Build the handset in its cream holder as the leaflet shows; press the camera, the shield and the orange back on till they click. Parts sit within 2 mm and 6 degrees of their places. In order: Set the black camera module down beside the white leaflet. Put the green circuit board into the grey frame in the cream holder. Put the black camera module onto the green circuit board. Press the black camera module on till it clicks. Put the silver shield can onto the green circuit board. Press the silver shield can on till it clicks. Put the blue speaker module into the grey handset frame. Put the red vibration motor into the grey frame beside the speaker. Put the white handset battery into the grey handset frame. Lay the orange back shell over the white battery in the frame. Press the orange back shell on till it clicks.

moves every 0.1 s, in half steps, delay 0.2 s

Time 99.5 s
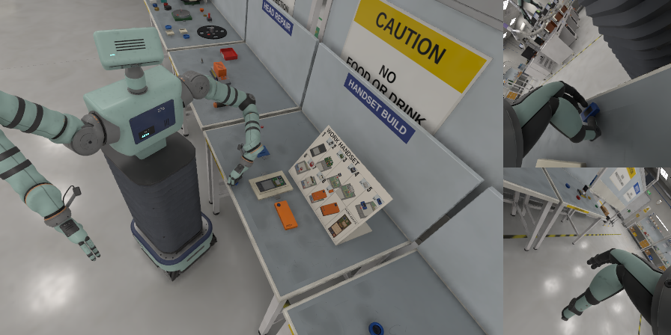C549 R390712340500600500574500433081t513490603i518589604m503590605e336613385 L500764447500600500564500577012t514478591i514444592m505463562e508712535

Lt500498500i500505500
Lt499502499i500501499
Lt500500498i501502498m500500498
Lm500500497
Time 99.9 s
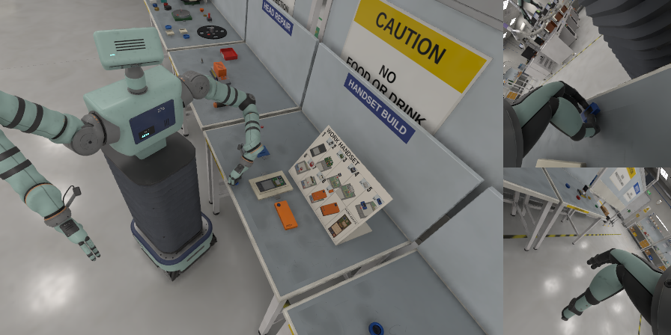C549 R390712340500600500574500433081t513490603i518589604m503590605e336613385 L500764447500600500564500577005t515474591i515449592m505463562e508712535

Lt500497499i500503499
Li500502500m500500497
Lt500498500m500500497
Li500503499
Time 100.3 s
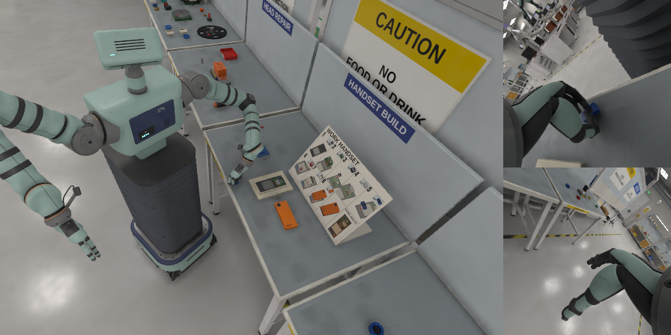C549 R390712340500600500574500433081t513490603i518589604m503590605e336613385 L500764447500600500564500577005t515474589i515450591m505463560e508712535

Lt501497500m500500498
L500494500t501497499
L502480500e502498500
L506464501500502500500
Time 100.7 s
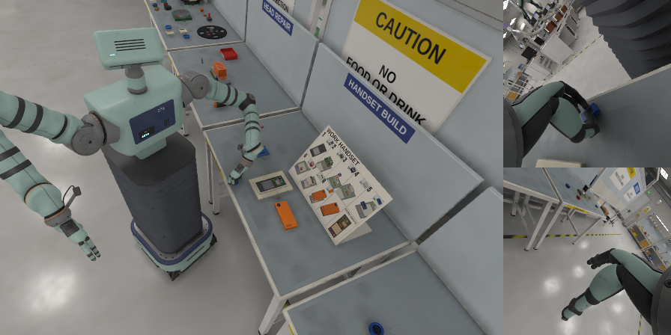C549 R390712340500600500574500433081t513490603i518589604m503590605e336613385 L500764447500600500564500577005t515474590i515450591m505463557e508712534

L526448496500512500500
L551440490500524500500
L579452486500538500500
L597474484500546500500
